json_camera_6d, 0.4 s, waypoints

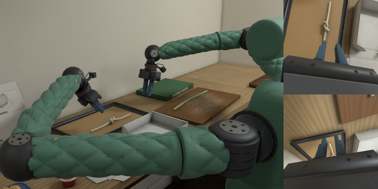R 27 -7 1548, -15 98 14, 74 20 -64, 22. L -189 64 1321, 41 63 66, 72 22 -66, 25. Camera 599, -2 -95 -32
{"right": {"position": [0.027, -0.007, 1.548], "rotation": [0.652, -0.006, 0.758, 0.744, 0.202, -0.637], "gripper": 0.022}, "left": {"position": [-0.189, 0.064, 1.321], "rotation": [0.562, -0.741, 0.367, 0.719, 0.219, -0.659], "gripper": 0.025}}

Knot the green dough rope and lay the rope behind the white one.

{"right": {"position": [0.135, -0.029, 1.618], "rotation": [0.642, -0.086, 0.762, 0.761, 0.196, -0.619], "gripper": 0.025}, "left": {"position": [-0.106, 0.042, 1.338], "rotation": [0.588, -0.733, 0.342, 0.683, 0.223, -0.696], "gripper": 0.025}}
